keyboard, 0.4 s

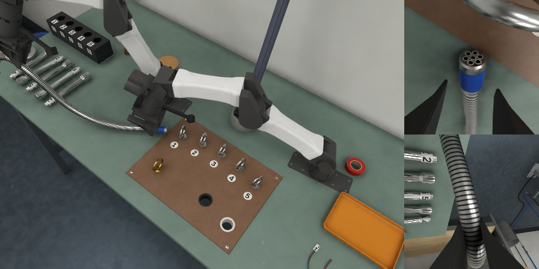R -522 644 694, -45 89 -12, -18 -22 -96, 19. L -144 853 618, -39 91 11, -24 2 -97, 54. Camera 1695, 2 82 57, 100 -2 0

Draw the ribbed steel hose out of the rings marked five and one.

R> x10 L> a5 f8 w2 x13
